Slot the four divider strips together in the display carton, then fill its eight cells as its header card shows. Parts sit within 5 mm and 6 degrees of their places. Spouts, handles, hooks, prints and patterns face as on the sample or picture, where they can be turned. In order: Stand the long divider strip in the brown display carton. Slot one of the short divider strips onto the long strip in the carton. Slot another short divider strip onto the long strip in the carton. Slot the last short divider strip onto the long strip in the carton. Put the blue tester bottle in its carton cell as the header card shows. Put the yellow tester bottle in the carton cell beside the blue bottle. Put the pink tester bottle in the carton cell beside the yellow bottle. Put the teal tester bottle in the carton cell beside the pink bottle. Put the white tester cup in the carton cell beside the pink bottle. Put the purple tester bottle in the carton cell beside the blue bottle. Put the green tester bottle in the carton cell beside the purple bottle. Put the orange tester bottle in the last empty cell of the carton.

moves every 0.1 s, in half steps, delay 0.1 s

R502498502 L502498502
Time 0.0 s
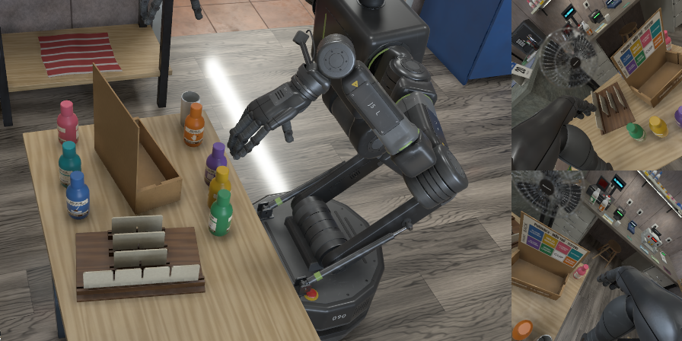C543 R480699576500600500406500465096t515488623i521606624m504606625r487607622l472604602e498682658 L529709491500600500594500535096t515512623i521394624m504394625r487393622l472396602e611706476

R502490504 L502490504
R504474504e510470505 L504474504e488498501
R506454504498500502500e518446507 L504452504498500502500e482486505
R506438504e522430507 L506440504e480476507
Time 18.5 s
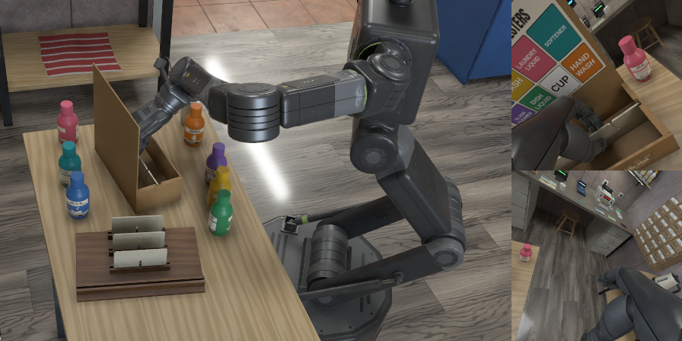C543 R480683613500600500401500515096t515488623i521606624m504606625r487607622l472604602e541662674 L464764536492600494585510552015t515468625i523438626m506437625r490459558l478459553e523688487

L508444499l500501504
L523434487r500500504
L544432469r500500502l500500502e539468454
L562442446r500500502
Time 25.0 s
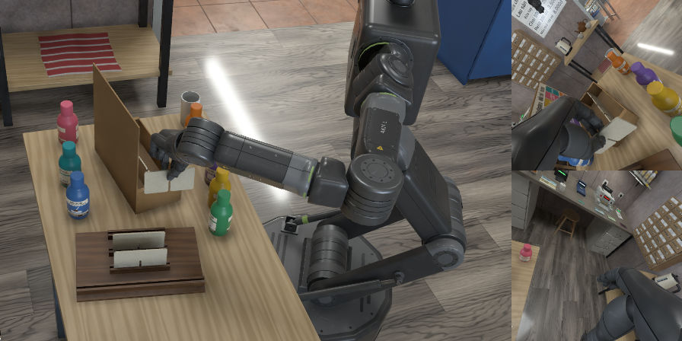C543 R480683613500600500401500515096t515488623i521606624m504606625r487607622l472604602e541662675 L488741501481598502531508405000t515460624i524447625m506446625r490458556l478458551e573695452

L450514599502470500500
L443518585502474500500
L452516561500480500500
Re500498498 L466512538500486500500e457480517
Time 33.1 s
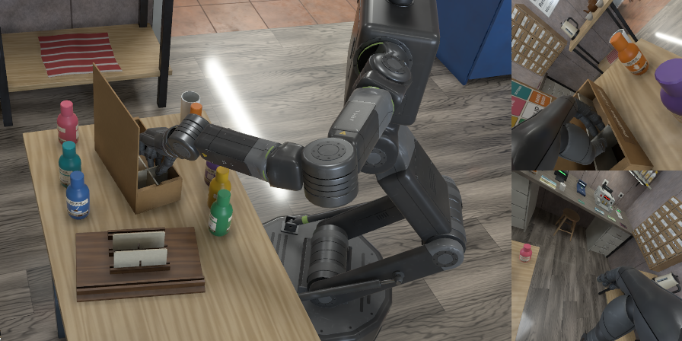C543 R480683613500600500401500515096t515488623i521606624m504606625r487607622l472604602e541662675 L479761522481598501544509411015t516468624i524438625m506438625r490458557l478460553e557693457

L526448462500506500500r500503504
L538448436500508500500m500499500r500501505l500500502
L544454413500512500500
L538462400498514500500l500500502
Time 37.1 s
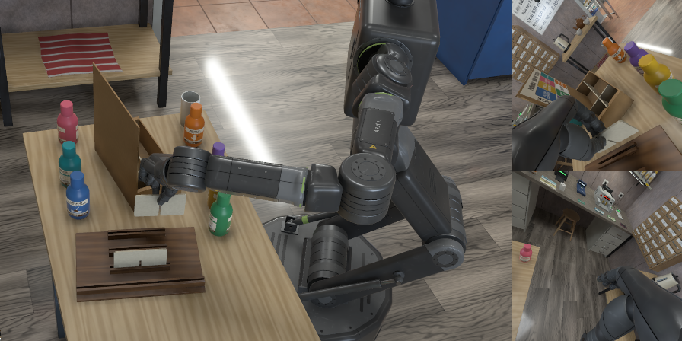C543 R480683613500600500401500515096t515488623i521606624m504606625r487607622l472604602e541662675 L486748493481598502530508405000t515462624i524450626m507448625r491459558l479460553e573696451

L515462607502488500500
L489472608502490500500
L465484606500490500500r500498499l500499499
L442496598500488500500
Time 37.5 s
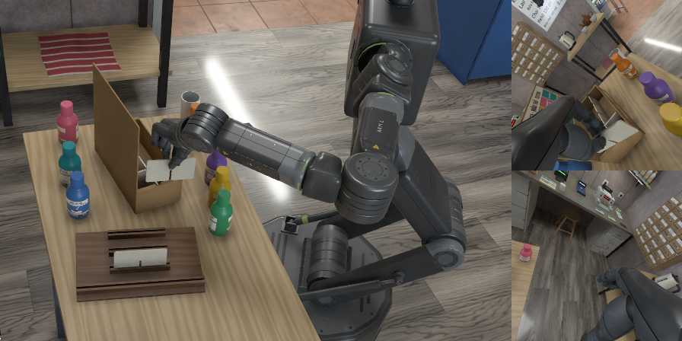C543 R480683613500600500401500515096t515488623i521606624m504606625r487607622l472604602e541662675 L485742512481598501536508407000t515462624i524450626m507448625r490458556l478459551e568694453

L430504592500486500500
L431508584502484500500e411472538
L439508576502482500500e419474541
L459506553500482502500e446480531
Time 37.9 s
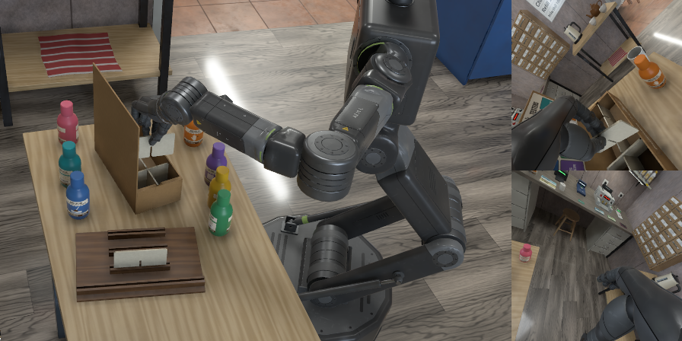C543 R480683613500600500401500515096t515488623i521606624m504606625r487607622l472604602e541662674 L472744529481598500545509411000t515462624i524450626m507448625r490457556l478458551e551689460

L476504533500484502500e469490520
L491500515
hold
hold
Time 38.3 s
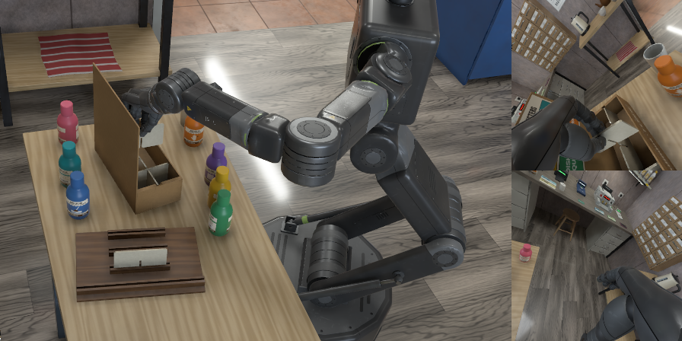C543 R480683613500600500401500515096t515488623i521606624m504606625r487607622l472604602e541662674 L468745533481598499551509415000t515462624i524450626m507448625r490457556l478458551e547688463

hold
hold
L498500498500494500500t503484494i497507497m499507497
L494502496502490500500t503483493i497508496
L492504496502486498500t503483493m499507496
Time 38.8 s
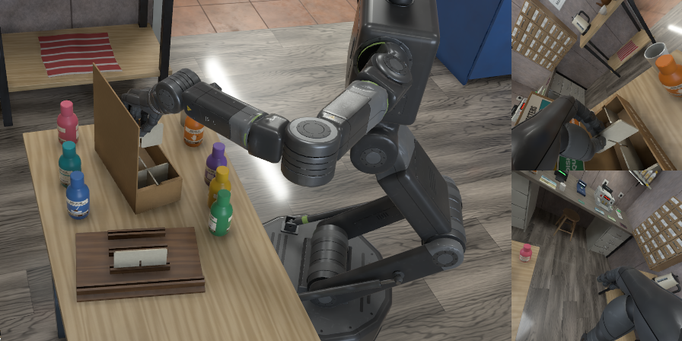C543 R480683613500600500401500515096t515488623i521606624m504606625r487607622l472604602e541662674 L468745532481598498554509416000t515461624i524449626m507448625r490457556l478458551e547688463

L492506496502486498500
L496510500
L500514500
L502518502
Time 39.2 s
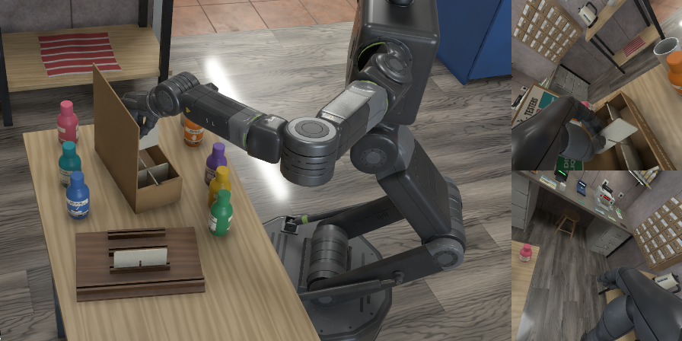C543 R480683613500600500401500515096t515488623i521606624m504606625r487607622l472604602e541662675 L466747532482598498559510420000t515461624i524449625m507448625r490457556l478458551e547688463

L502520502
L502526502
L504532502
L504532500
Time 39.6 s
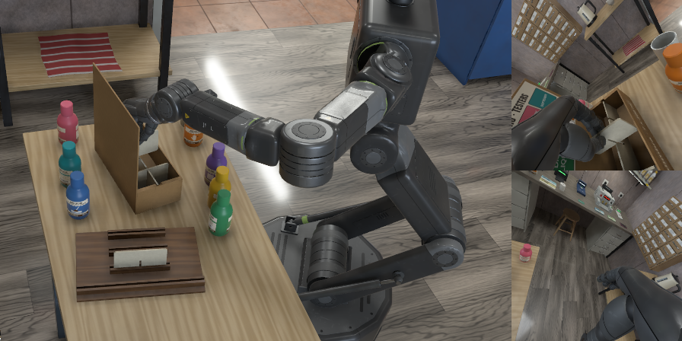C543 R480683613500600500401500515096t515488623i521606624m504606625r487607622l472604602e541662675 L466752532482598498559510420000t515461624i524449625m507448625r490457556l478458551e546690464

L504532500
L502528500
L502522502
L504514502
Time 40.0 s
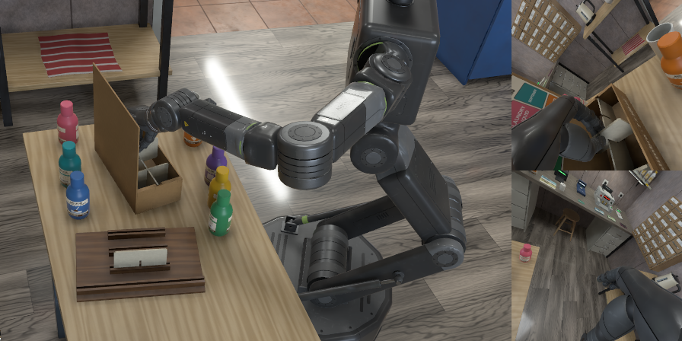C543 R480683613500600500401500515096t515488623i521606624m504606625r487607622l472604602e541662674 L466757532482598498559510420000t515461624i524449625m507448625r490457556l478458551e545691464

L504506500
hold
hold
hold
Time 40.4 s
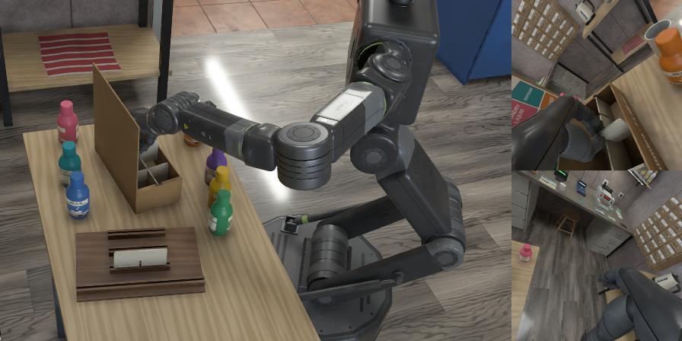C543 R480683613500600500401500515096t515488623i521606624m504606625r487607622l472604602e541662674 L466758532482598498559510420000t515461624i524449625m507448625r490457556l478458551e545691464

L502498502t501492498i499504499m499504499
L502496502t500501500i500501500m500501500
Li500499500m500499500
Lt500501499i500498499m500498499
Lt500501500i500497500m500497500
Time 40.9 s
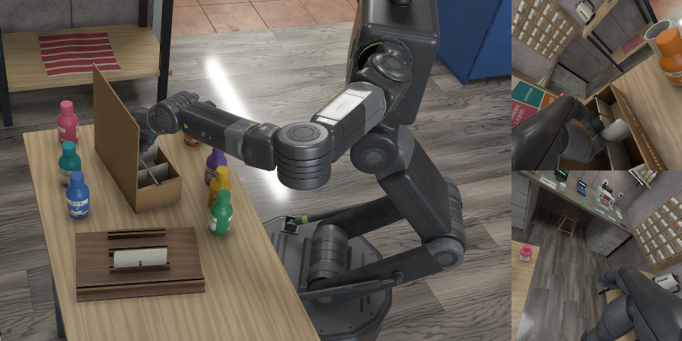C543 R480683613500600500401500515096t515488623i521606624m504606625r487607622l472604602e541662674 L466758532482598498559510420001t515464624i524448626m507447625r490457556l478458551e545691464

L504496502t500502500i500497500m500497500
L512496507498506500500t500506500i500492500m500494500r500501504l500501503e500492500
L521496513498510502500t500504500m500494500
L529496518498514502500t500502500r500502507l501502506
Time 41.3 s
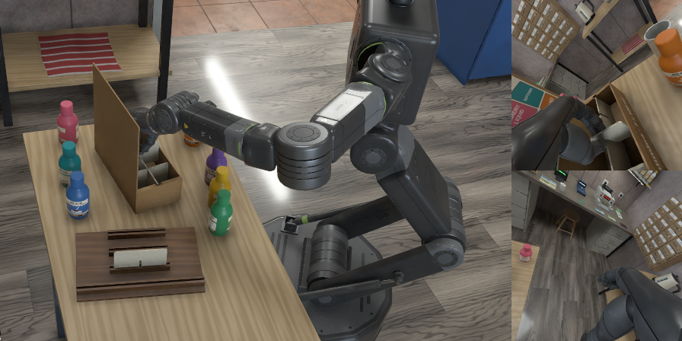C543 R480683613500600500401500515096t515488623i521606624m504606625r487607622l472604602e541662674 L467758532482598498558509419007t515466624i524444625m507443625r490457557l478459551e545691464

L529496518498512502500l500501503
L519496511r500499503l500500503
Lm499500500r500500502l500500502
Lr500500502
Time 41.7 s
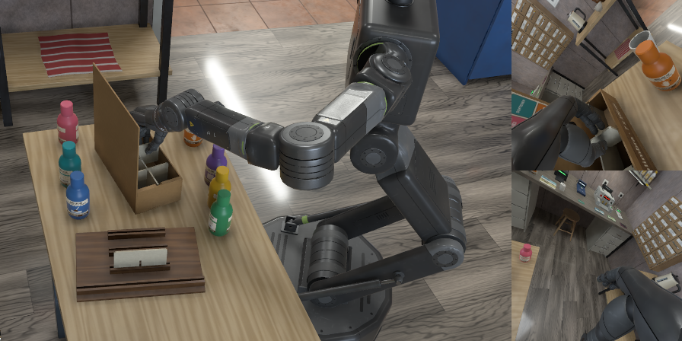C543 R480683613500600500401500515096t515488623i521606624m504606625r487607622l472604602e541662674 L472758535481598498552509415014t515468624i524439625m507439625r490459563l478460557e546691463

L502498502
Lr500501501l501500501
Lr500501501
Lt500498500i500502500m500502500l501501501
Lt500496500i500504500m500505500
L502496502500502500500i500504500
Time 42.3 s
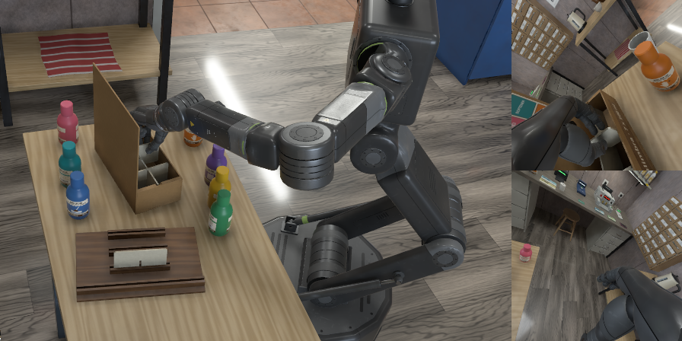C543 R480683613500600500401500515096t515488623i521606624m504606625r487607622l472604602e541662674 L472758535481598498552509415011t515466624i524440625m506441625r490460566l479461559e546691463

Lt500497500i500505500m500505500
Lt500497500i500505500m500505500
L502498502t500497500i500505500m500505500
Lt500497500i500505500m500504500
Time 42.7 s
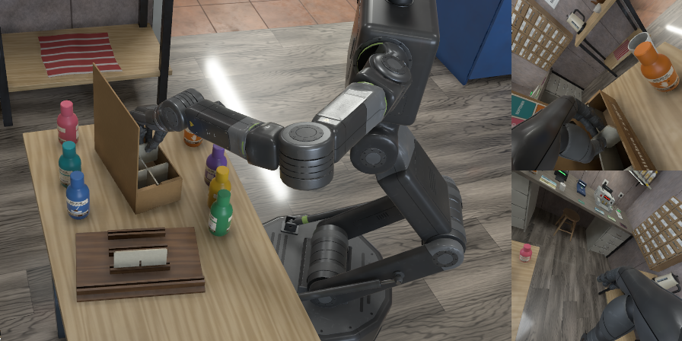C543 R480683613500600500401500515096t515488623i521606624m504606625r487607622l472604602e541662674 L472758535481598498551509415001t515463624i524446625m506446625r490460566l479461559e546691463

Lt501500500i499501500m500501500
L502500500t501492497i499503498m500503498r500500499
L502508500t502484494i498506497m500507496r500500497l500500498
L502518500t502479492i498509496m499509495
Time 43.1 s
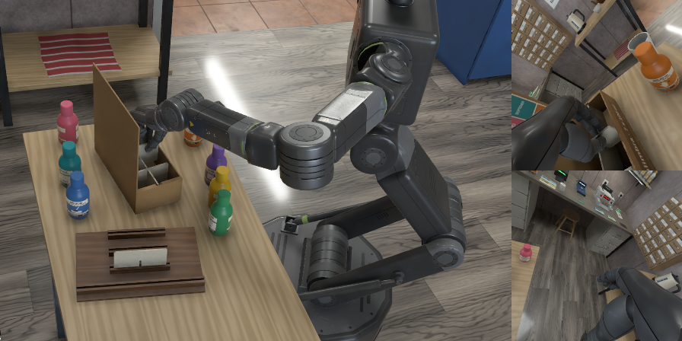C543 R480683613500600500401500515096t515488623i521606624m504606625r487607622l472604602e541662674 L471758535481598499551509415000t515461624i524447625m506448625r490460565l479461559e546691463

L502526502500500498500t502481492r500500497l501500497
L502530500i497510496m499509495r500500497
L502530500r500500497l501499497
L502524500500500498500t502482493r500500497
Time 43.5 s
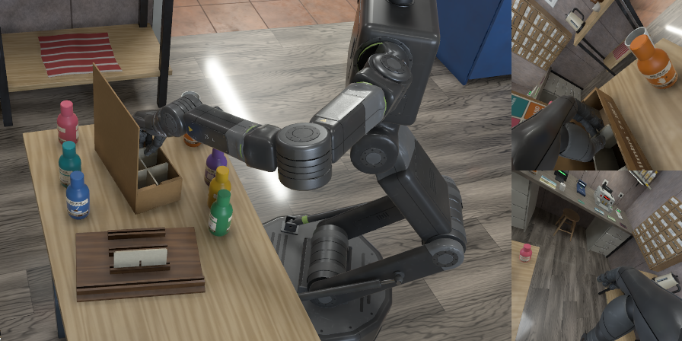C543 R480683613500600500401500515096t515488623i521606624m504606625r487607622l472604602e541662674 L471763535482598499551509415000t515460623i523447625m506448625r490460561l480461555e545692464

L504516500
L504510500r500499497l500500498
hold
hold
L506504498500512500500r499499499l500499499
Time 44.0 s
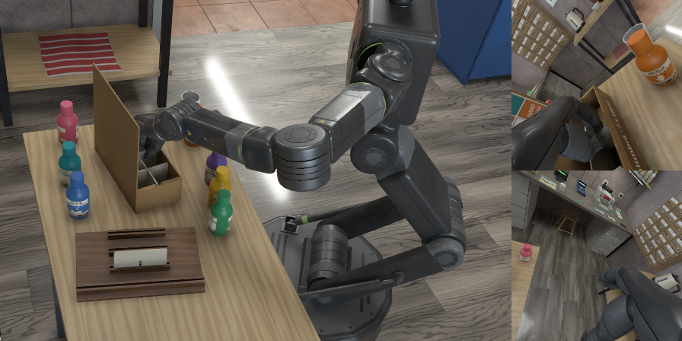C543 R480683613500600500401500515096t515488623i521606624m504606625r487607622l472604602e541662674 L471764535482598499551509415000t515460623i523448625m506448625r491460558l479460553e544693464

L506500498500524500500
R502498502 L506500498500522500500
Lr500499499l500499499
hold
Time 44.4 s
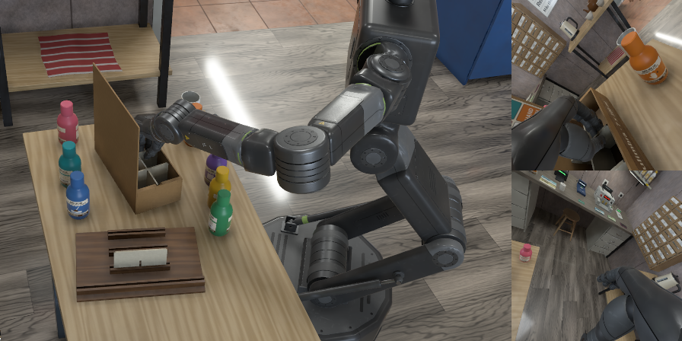C543 R480683613500600500401500515096t515488623i521606624m504606625r487607622l472604602e541662674 L471764535481598501542509410000t515460623i523447625m506448624r490459557l479459552e545694464

hold
Lt501482493m499508496r500498499
L504498502t500491497i499505498m499504498r500499500
L502496502t501500500i500501500m500501500r500501500
Lt500501500i500499500m500499500
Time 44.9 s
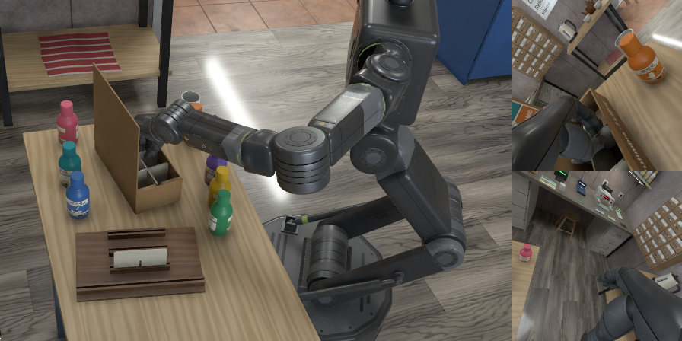C543 R480683613500600500401500515096t515488623i521606624m504606625r487607622l472604602e541662674 L472764535481598501541509409000t515461624i523447625m506448625r490457556l478459551e545694464

Lt500501500i500498500m500498500r500501500
Lt500501500i500498500m500498500
Lt500502500i500497500m500497500
L502492502t500509500i500491500m500490500r500501502l500501503
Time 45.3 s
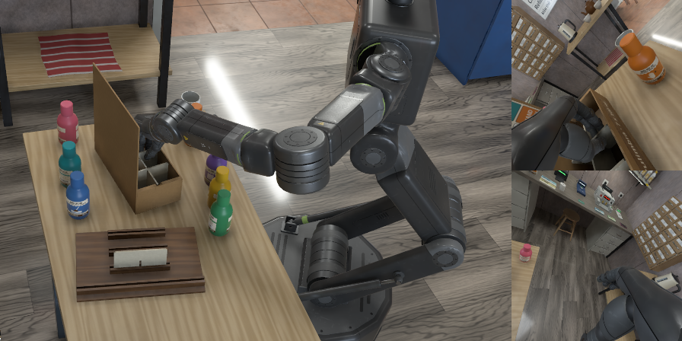C543 R480683613500600500401500515096t515488623i521606624m504606625r487607622l472604602e541662674 L472764535482598501541509409003t515463624i523444626m506446625r490459556l478459551e545694464

L502478502m500490500r500501506
L506464498t500506500i501493500r500500505l501502504
L512454493r500500503l501501504e517484489
L524450475r500500502l500500503e533486480
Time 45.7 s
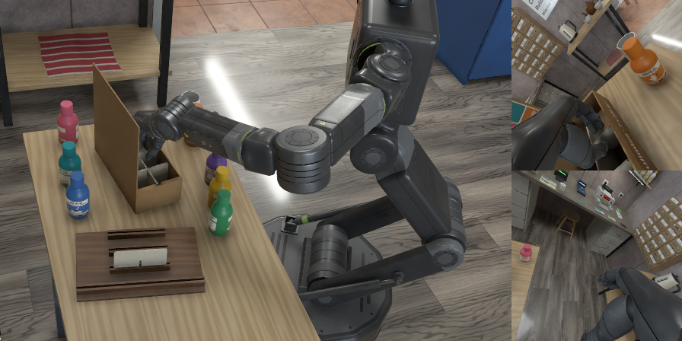C543 R480683613500600500401500515096t515488623i521606624m504606625r487607622l472604602e541662675 L472760534482598501541509409020t515471624i523436626m506436625r490459561l479460555e546693463

L541448455r500500502l500500503
L553450429r500500502
L560454412r500500502l500500502
L556462399r500500502
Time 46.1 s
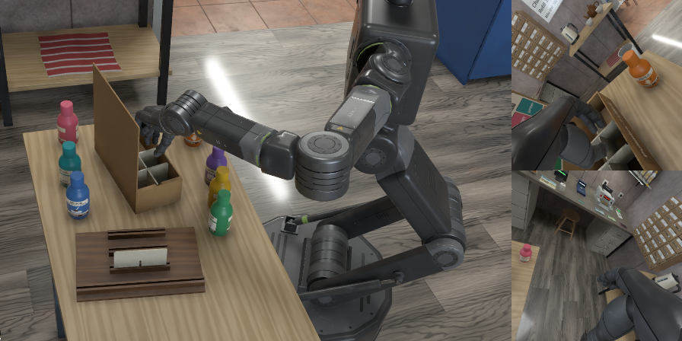C543 R480683613500600500401500515096t515488623i521606624m504606625r487607622l472604602e541662674 L478752527481598501541509409021t515471624i524435626m506436625r490459563l479461558e556692458

L547474395l500500501
L533488388r500500501
L517502383
L503514384500504500500
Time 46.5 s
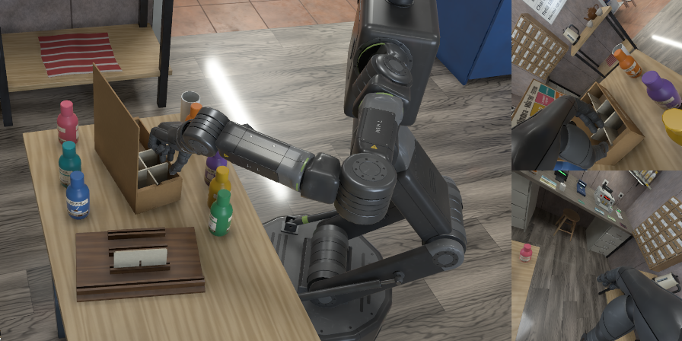C543 R480683613500600500401500515096t515488623i521606624m504606625r487607622l472604602e541662675 L487747504481598502541509409021t515471624i524435626m506436625r490459565l478461559e576697451

L489522383498508500500
L479522384498514500500
L471520384498522500500
L467522392498526500500
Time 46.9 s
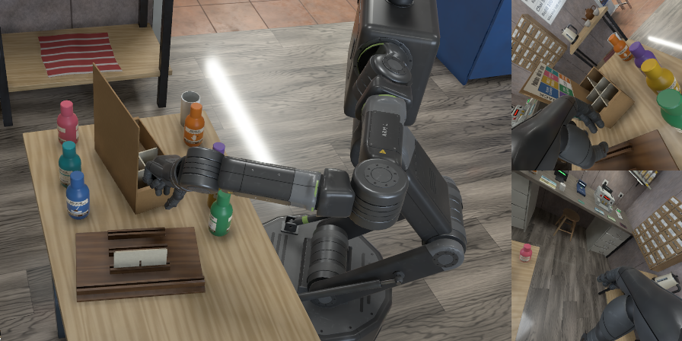C543 R480683613500600500401500515096t515488623i521606624m504606625r487607622l472604602e541662675 L485751481481598503536509407021t515471624i524435626m506436625r490459566l478461559e574697451

L464524404498526502500e419486521
L467524424498520502500e420486525
L475516446498514502500
L486510471
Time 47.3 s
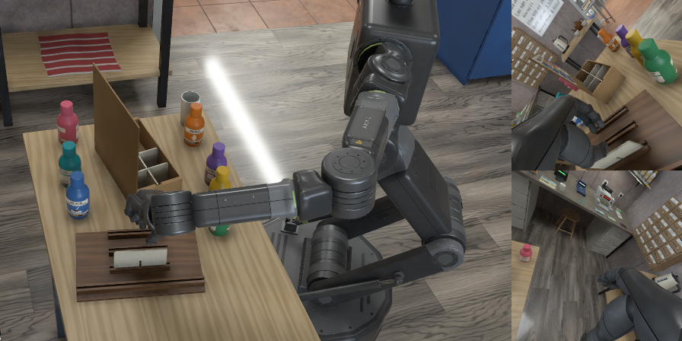C543 R480683613500600500401500515096t515488623i521606624m504606625r487607622l472604602e541662675 L478756464481598506521510403021t515471624i524435626m506436625r490459566l478461559e560694456

hold
L500498498
L502496500
hold
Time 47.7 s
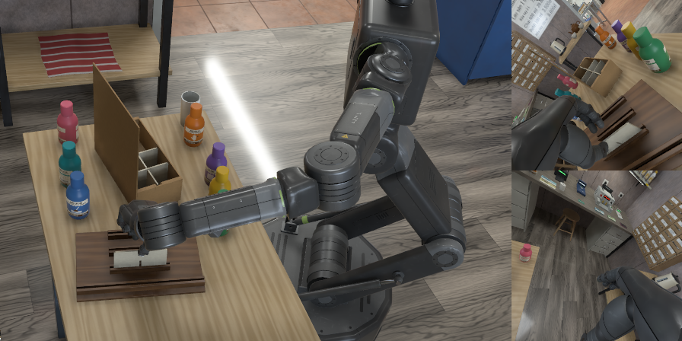C543 R480683613500600500401500515096t515488623i521606624m504606625r487607622l472604602e541662675 L477757462481598505519509402021t515471624i524435626m506436625r490459566l478461559e558695457

L502500502t500498500i500504499m500502500
L502510502t500496500i500506499m500504500
L502522502i500505500m500504500
L502530500t500497500i500504500m500505500
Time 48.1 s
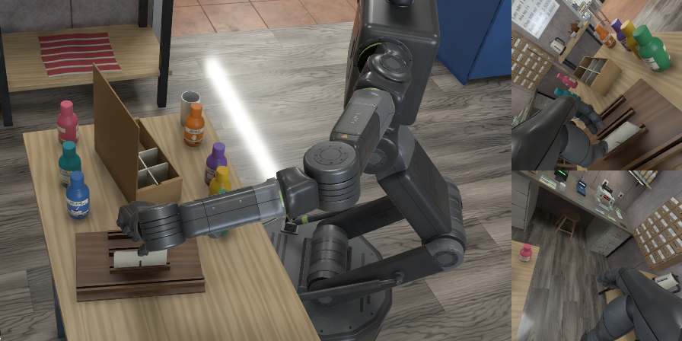C543 R480683613500600500401500515096t515488623i521606624m504606625r487607622l472604602e541662675 L477759462481598505519509402014t515468624i524440625m506439625r490459566l478461559e557695457

L502528502t500497500i500504500m500505500
L502518502t500497500i500505500m500505500
L504506502t499497500m500505500
Lt499497500i500504500m500505500
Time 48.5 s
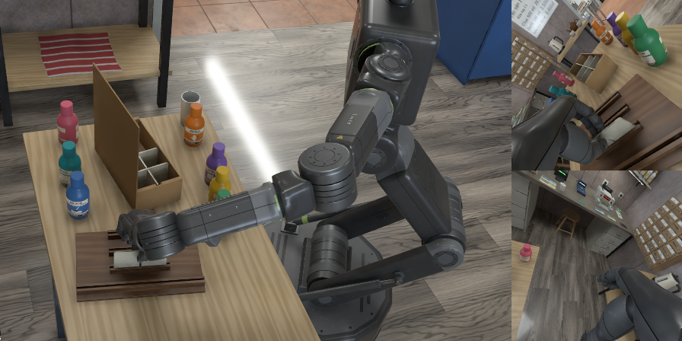C543 R480683613500600500401500515096t515488623i521606624m504606625r487607622l472604602e541662675 L476763462481598505519509402005t515465624i524445625m506445625r490459566l478461559e556696457

Lt500497500i500505500m500505500
Lt500496500
Lt500499500i499500500m500501500
Lt501494498i499501499m500502498r500500499l501500499
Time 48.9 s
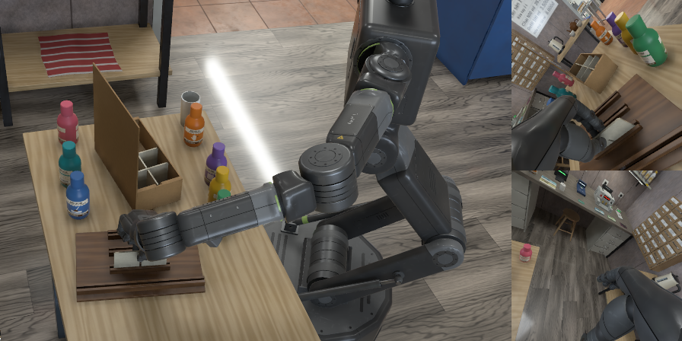C543 R480683613500600500401500515096t515488623i521606624m504606625r487607622l472604602e541662675 L477763462481598505519509402001t515464625i524448626m506448626r490459566l478461559e556696457

L502496502t501490496i499503498m499504497r500500497l501500497
L502492502t501489496i499504498m499505497
L502484502i499505498m499506497r500500497
L502466502r500500497l500500498
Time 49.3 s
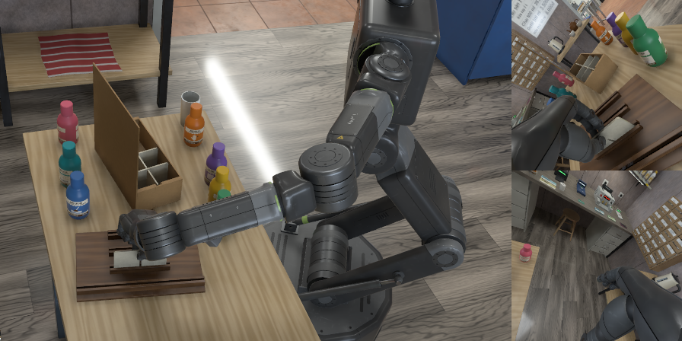C543 R480683613500600500401500515096t515488623i521606624m504606625r487607622l472604602e541662675 L477762462481598505519509402000t515462624i523448625m506448625r490460562l479461557e557696457

L504448506l500500498
L512434525r500500497l500499498
L523426546r500500497l501499498
L538428571
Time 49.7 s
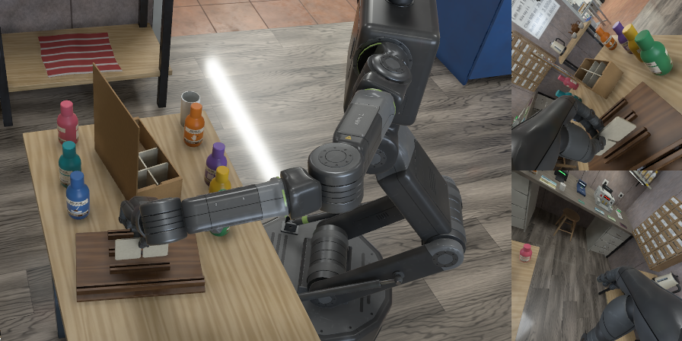C543 R480683613500600500401500515096t515488623i521606624m504606625r487607622l472604602e541662675 L478752465481598505519509402000t515462624i524448625m506448625r491460559l479460554e562694455

L547438587r499499498l500499498
L548452601
L541464609
L531476614r500499499l500499498
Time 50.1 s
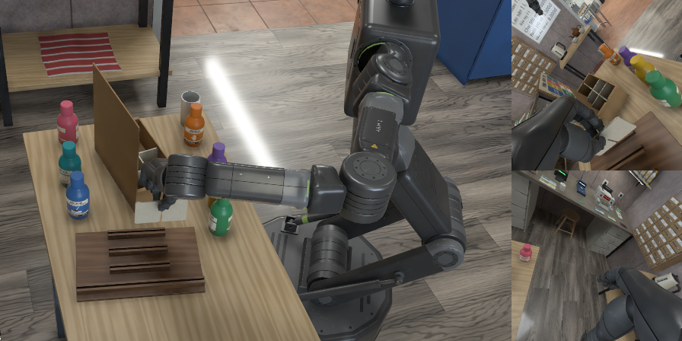C543 R480683613500600500401500515096t515488623i521606624m504606625r487607622l472604602e541662675 L486742483481598505519508402000t515462624i524448625m506448625r490459557l478459552e573696452

L516484619
L499490618
L485496617502498500500r500499499
L471500614500492500500
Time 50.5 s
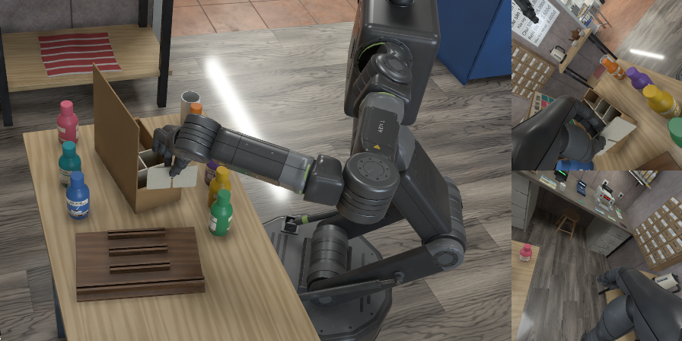C543 R480683613500600500401500515096t515488623i521606624m504606625r487607622l472604602e541662675 L487741505481598505520508402000t515462624i524448625m506448625r490458556l478458551e570695452

L459502612500486500500
L447502609500484500500e420476529
L441504604502482502500e416472537
L432504600500478502500
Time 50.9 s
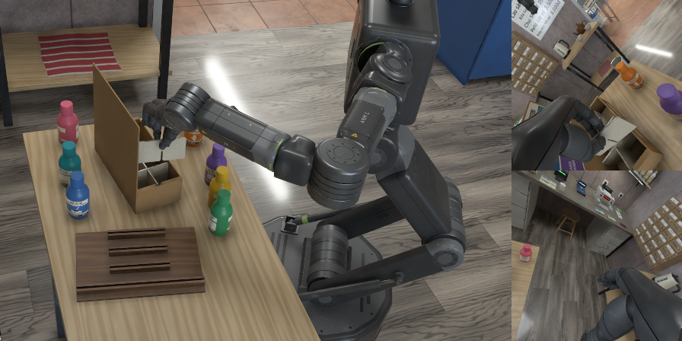C543 R480683613500600500401500515096t515488623i521606624m504606625r487607622l472604602e541662675 L478741525481598503529508405000t515462624i524448625m506448625r490457556l478458550e555691458

L430508594500476502500
L433508584500474502500
L439510570500474502500
L457510547500476502500
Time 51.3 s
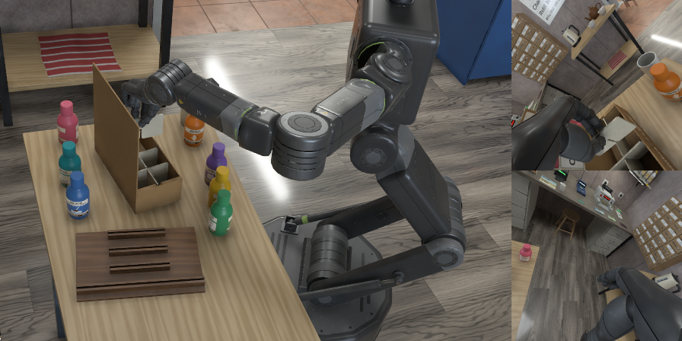C543 R480683613500600500401500515096t515488623i521606624m504606625r487607622l472604602e541662675 L465743541481598500544508410000t515462624i524448625m506448625r490457556l478458550e540687468

L474508526500482502500t500491497e472486524
L491502509502488502500e492492507
Le498496502
hold
